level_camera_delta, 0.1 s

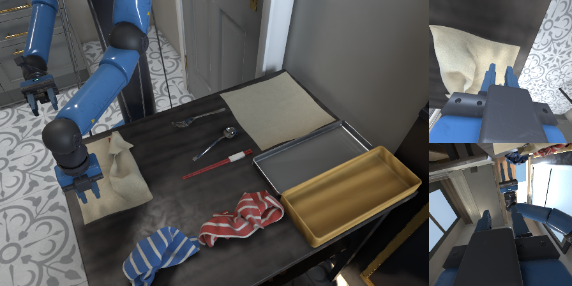R -499 660 707, 46 0 -89, 89 0 46, 43. L -328 737 459, -3 100 -1, -89 -3 -46, 22. Base. Camera 790, 0 76 65, 100 1 0

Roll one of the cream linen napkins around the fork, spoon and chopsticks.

R500500500500500500497 L492505481501500497500 B500500500
